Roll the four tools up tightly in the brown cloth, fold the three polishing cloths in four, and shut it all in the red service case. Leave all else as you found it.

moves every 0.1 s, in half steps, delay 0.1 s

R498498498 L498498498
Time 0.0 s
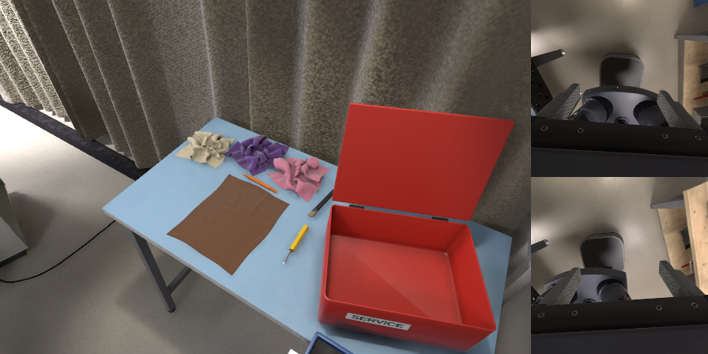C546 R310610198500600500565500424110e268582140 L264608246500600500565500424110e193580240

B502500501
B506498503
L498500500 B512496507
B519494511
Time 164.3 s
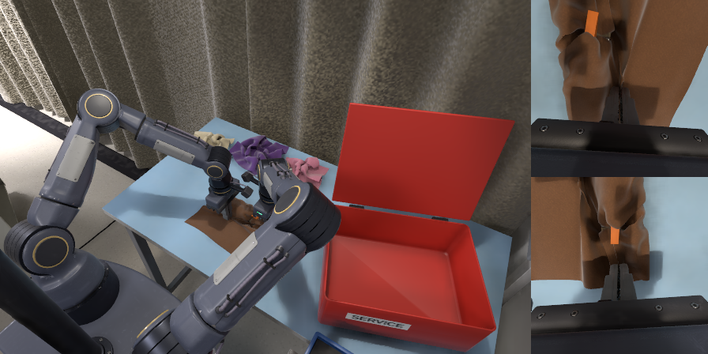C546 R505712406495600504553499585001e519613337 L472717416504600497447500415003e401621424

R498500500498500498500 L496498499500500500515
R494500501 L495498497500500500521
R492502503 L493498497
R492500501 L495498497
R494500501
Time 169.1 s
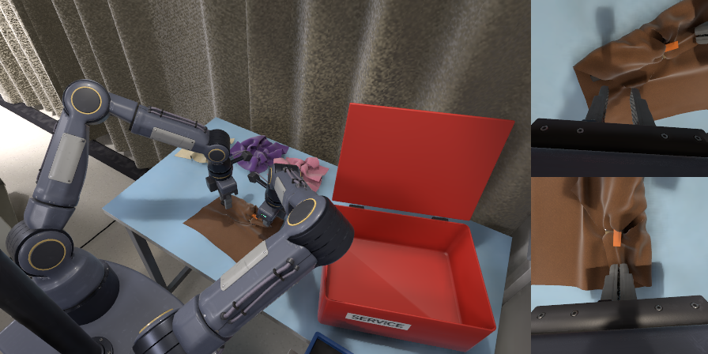C546 R504712407481597511553501585001e525617332 L472704420501600500553499415030e402609414

R500500498502500502500 L501510494500466500497
L503514493500466500500
L503516491500466500500
L503516491500466500500
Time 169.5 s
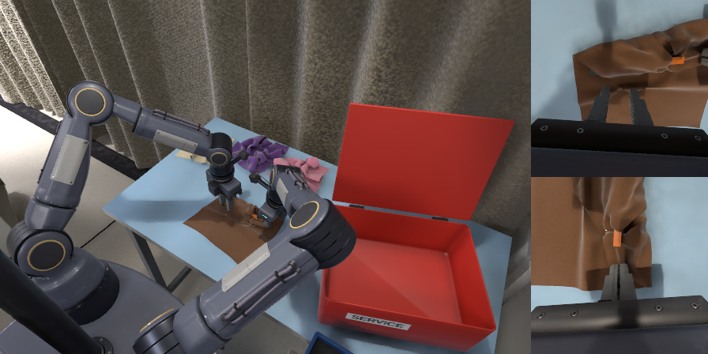C546 R504713407479597512553500585001e525617332 L472707419500600500573500431027e405609413

L503516493500470500500
L501518496500478500500
L500520498500488500500
L498520498
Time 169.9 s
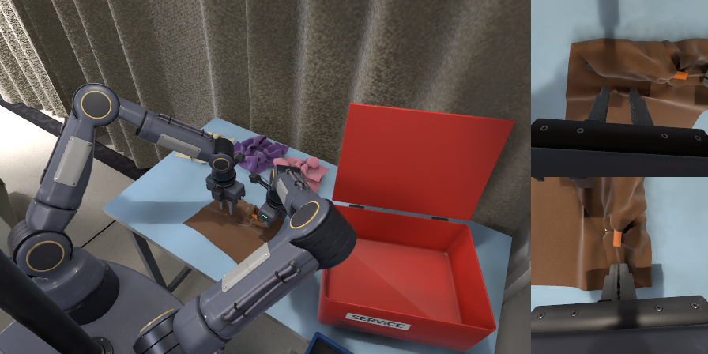C546 R504712407479597512553500585001e525617332 L473711418500600500584500446027e407610412

L498520498
L498518498
L498512498
L498506498
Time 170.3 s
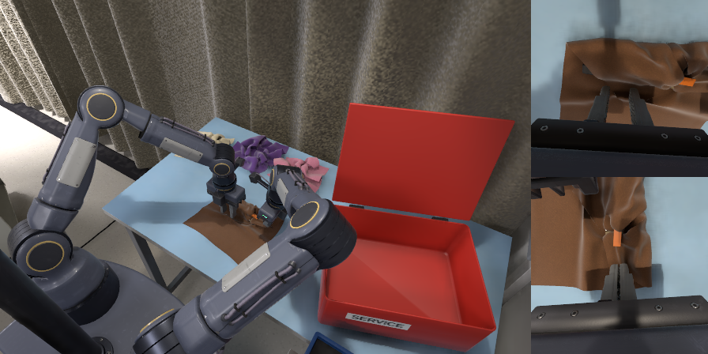C546 R504712407479597512553500585001e525617332 L473715418500600500585500447027e409611413

hold
hold
L500498500
hold
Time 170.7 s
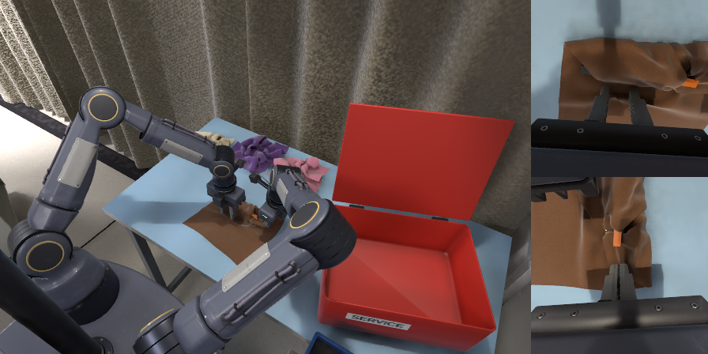C546 R504712407479597512553500585001e525617332 L473716418500600500585500447027e409612413

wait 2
L498500498
hold
L498502498
hold
L498502500
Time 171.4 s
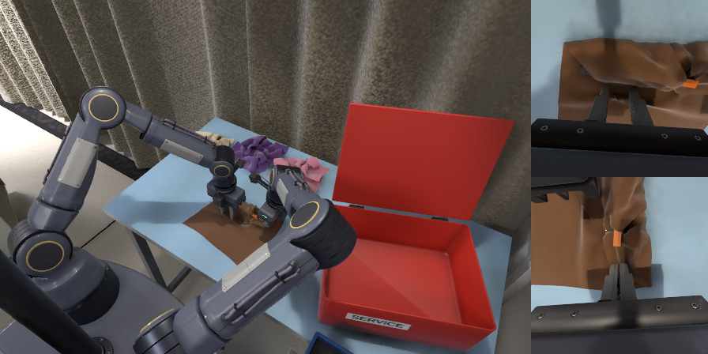C546 R504712407479597512553500585001e525617332 L473716418500600500585500447027e409612413

L498502500500500500497
hold
L500502498500500500495
hold
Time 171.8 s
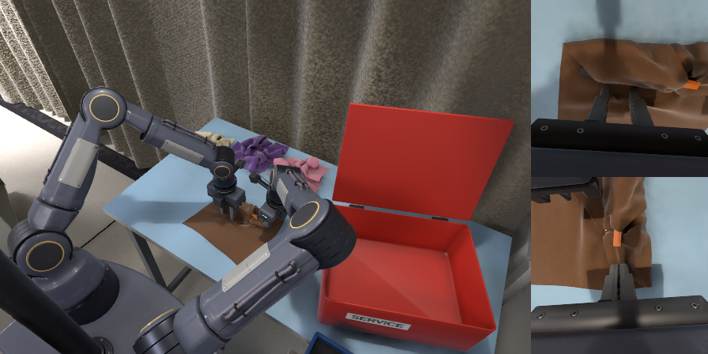C546 R504712407479597512553500585001e525617332 L473716418499600500585500447024e409612413

L502502498500500498495
hold
L501502496500500500496
hold
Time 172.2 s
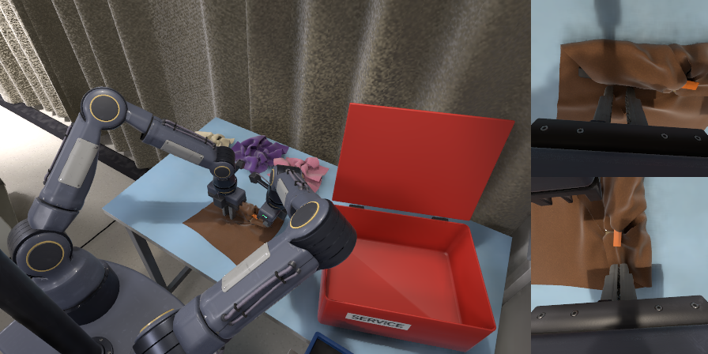C546 R504712407479597512553500585001e525617332 L473717418500600500585500447013e409612413

L501500496500500500496
hold
L501502496500500500497
hold
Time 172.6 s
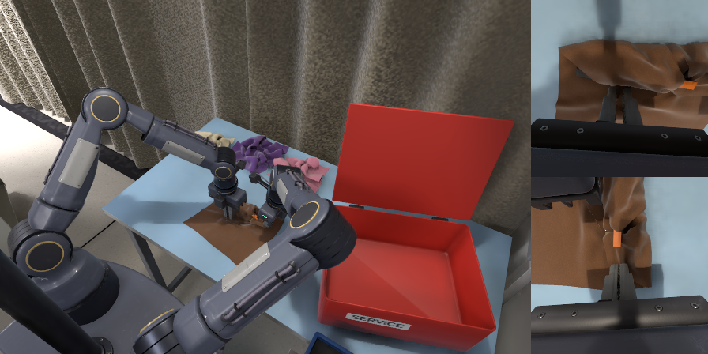C546 R504713407479597512553500585001e525617332 L474717417500600500585500447002e410612413

L502500498500500500497
hold
L499500496
hold
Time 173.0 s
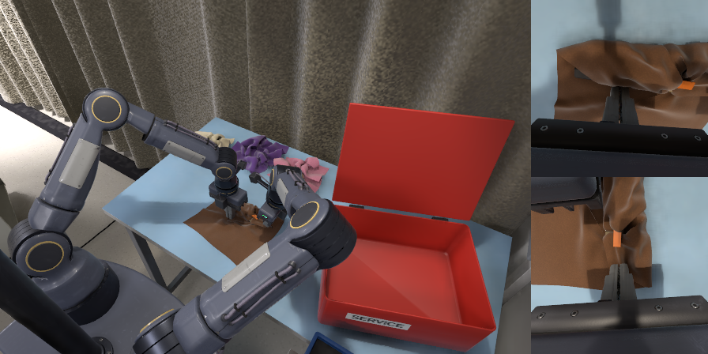C546 R504713407479597512553500585001e525617332 L475717417500600500585500447002e411613413

L500502498
hold
L498500498
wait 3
R498496500 L500498500
L500494500
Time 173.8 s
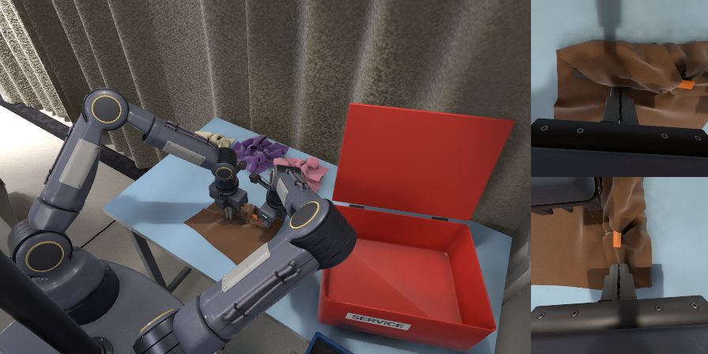C546 R504712407479597512553500585001e525617332 L475717417500600500585500447002e411612413

R498494500 L500490502
R498494500500502500500 L500488502
R496494501 L500486502
R496494501 L500486502
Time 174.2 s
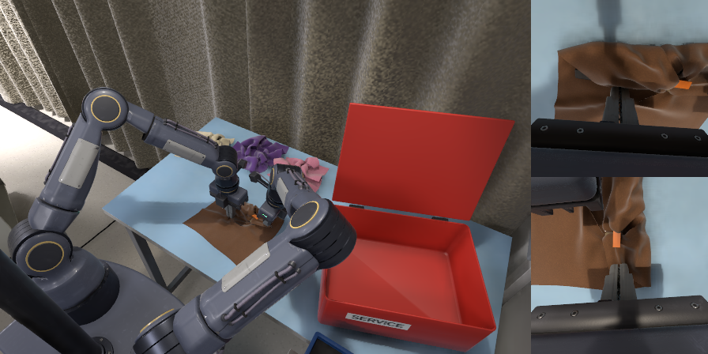C546 R504712407479597513553500584001e525617332 L475715417500600500585500447002e410612412

R498494500 L502486502
R498494502 L502488502
R498494500 L502488502
R498494500 L500488502
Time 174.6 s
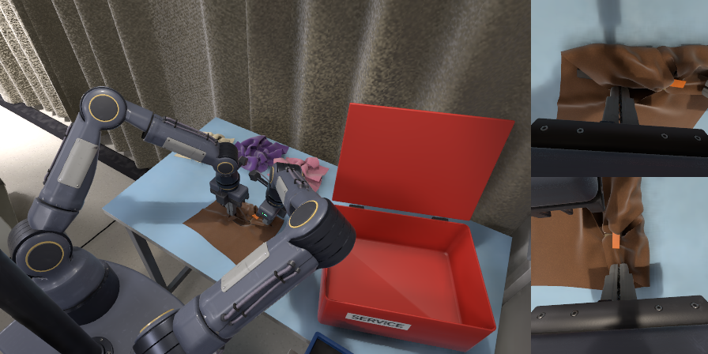C546 R503711408479597513554500584001e525617332 L476713418500600500585500447002e410611412

R498494500 L503488504
R498494502 L503490506
R501494504 L505490505
R501494504 L505492507
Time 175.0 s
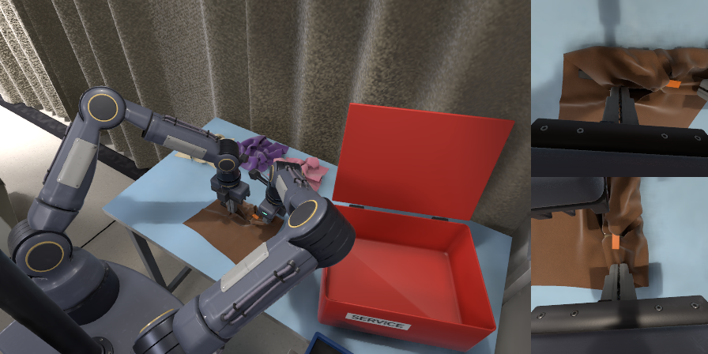C546 R503710408479597512554501584001e525616332 L477711419500600500585500447002e410611412

R501494504 L505492507
R499494504 L505492507
R499494504 L505492505
R500494502 L505494505
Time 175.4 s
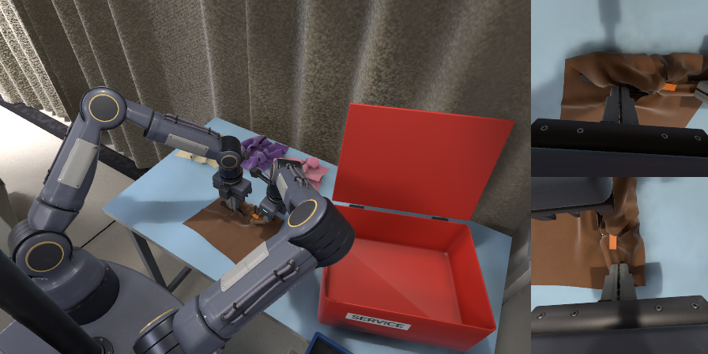C546 R504709409479597513554501584001e524616332 L478709420500600500585500447002e410612412

R500494502 L505492505
R501494504 L505492507
R501494504 L505492507
R501494504 L505494507
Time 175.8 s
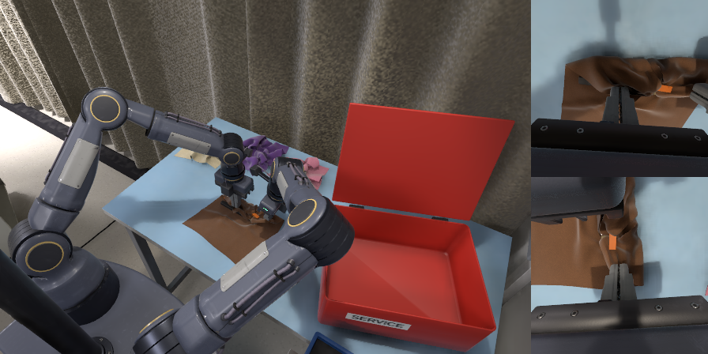C546 R504708410479597513554501584001e524617333 L480708422500600500585500447002e411612412

R499494504 L507492507
R499494504 L507494505
R501496506 L505494507
R503496506 L505494507
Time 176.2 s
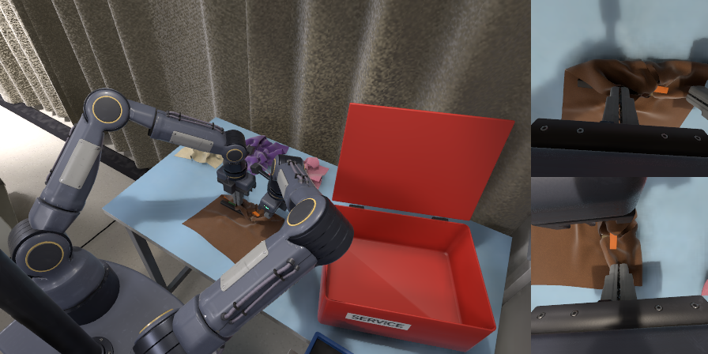C546 R505707411479597513554500584001e524617333 L481707423500600500585500447002e412613412

R503496506 L506496509
R501498506 L507496507
R501498508 L508496509
R501498508 L505498507
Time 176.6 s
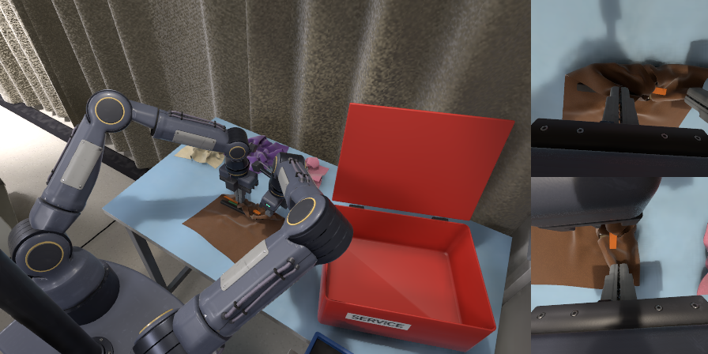C546 R505707413479597513554501584001e524617334 L483706425500600500585500447002e413614413

R503496508 L506498509
R503496506 L505496507
R501496506 L505496505
R501498504 L503496504
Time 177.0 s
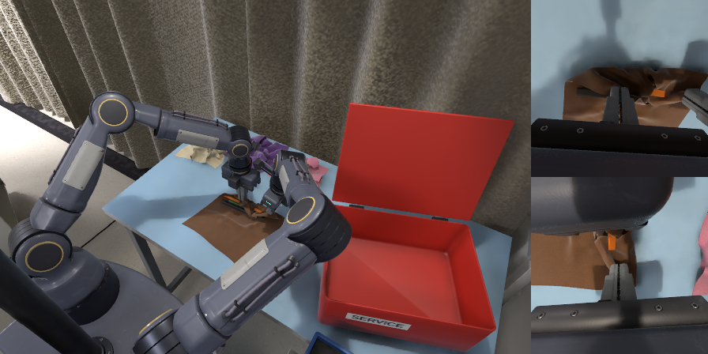C546 R506707414479597512554501584001e524618335 L484706427500600500585500447002e414615413

L500498502
hold
hold
hold
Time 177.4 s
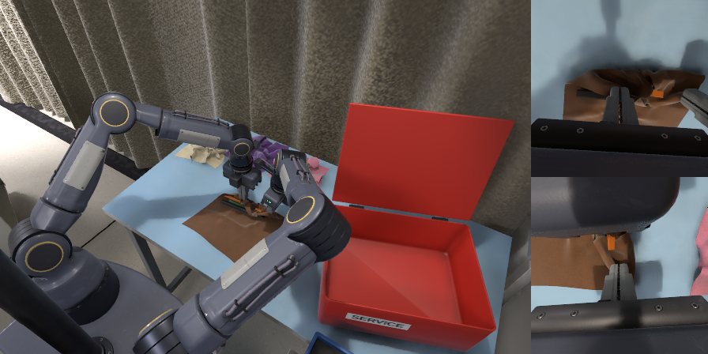C546 R507706415479597513554500584001e524618336 L485706428500600500585500447002e414615413

hold
R498498498
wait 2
L496500499
R499500496 L494500499
R499502494500500498500 L492502499
R500502490 L491502497
R500502488499500496500 L489504496
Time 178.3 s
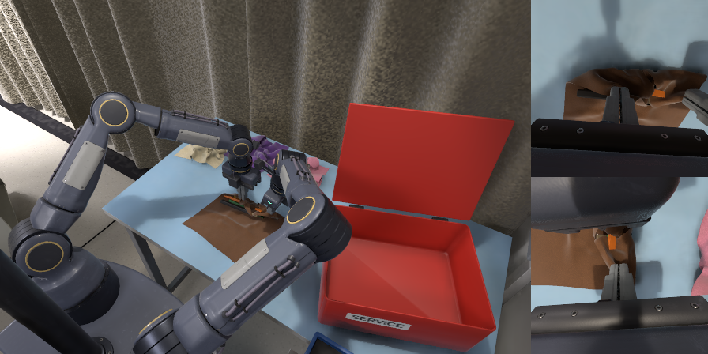C546 R507707414480597512554500584001e524618335 L484706427500600500585500447002e414615413

R502502487 L489504496
R500504490 L487504496
R502504489500500498500 L487504496
R502504487 L489502496
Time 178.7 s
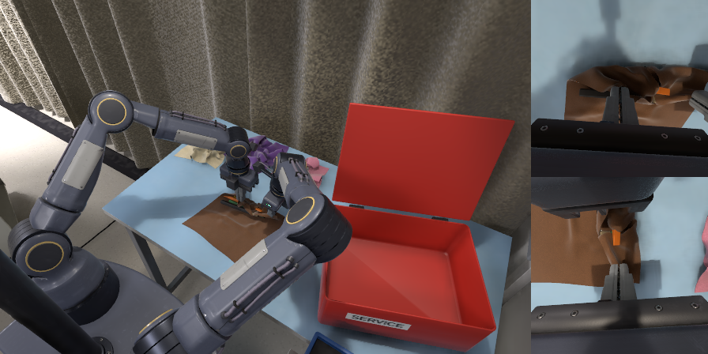C546 R507708412481598512553500585001e524617334 L482707427500600500585500447002e412614413

R502502489500500498500 L489502498
R504502489498500498500 L488502502502502500500
R507500491 L489500504
R508498490500500498500 L489498504
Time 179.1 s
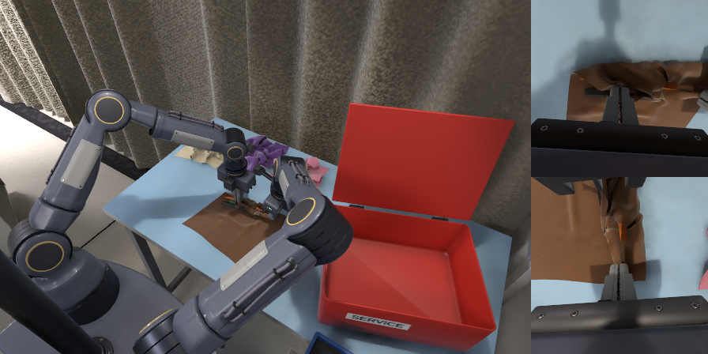C546 R508709410483598511553500585001e524617333 L480708427500600501584500446002e411613413

R509498492500500498500 L489498504
R511498492 L487500504
R511498492498500498500 L487500506
R512498490 L485500507
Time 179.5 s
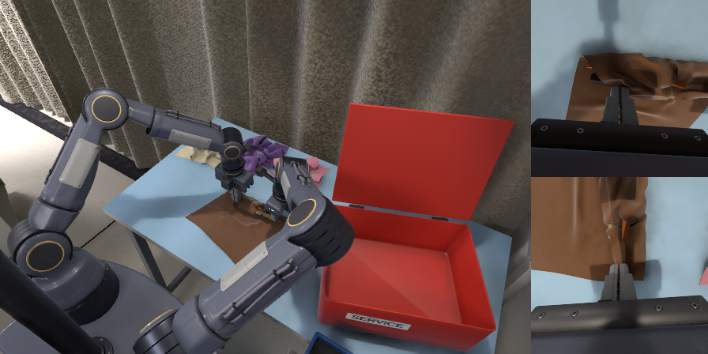C546 R510709409483598511553500585001e524616332 L479708428501600500584500446002e409613414

R512500490499502496500 L483500507
R498498498500500500500 L498498498500500500500
R496498501498500498500 L500498498500500502500
hold
